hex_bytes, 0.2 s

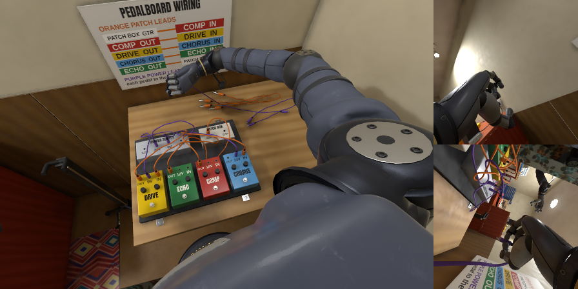R -184 486 555, -91 35 24, -27 -2 -96, 0, tips 17 36 106, 19 56 108, 7 45 62, -10 44 55, -22 43 50. L -507 303 143, -51 50 70, 30 86 -41, 33, tips 15 -13 110, 15 -80 110, 7 -43 74, -10 -40 66, -21 -39 60. Base. Head -36 58. Camera 671, 0 85 53, 100 0 0

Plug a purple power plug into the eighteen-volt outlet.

72D7D575F7E68007F8FED800800800800800800800800800800800800800800800800800800800800800A53800800800800800800800800800800800800800800800800800800800800
